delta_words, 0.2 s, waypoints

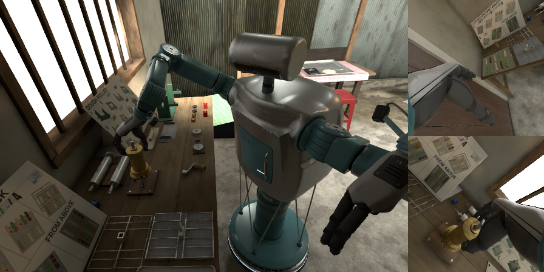R -281 466 622, 0 100 1, -99 0 -11, 67, tips 15 6 125, 21 87 126, 4 88 126. L 228 337 216, 0 100 0, 88 0 47, 96, tips 15 12 123, 21 -106 124, 4 -106 125. Base. Camera 642, -3 56 83, 100 6 0

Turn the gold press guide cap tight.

R right 1 away 1 ccw 26 close 1t501501500i500500500m500500500 L up 1 tipaway 0 B500500500
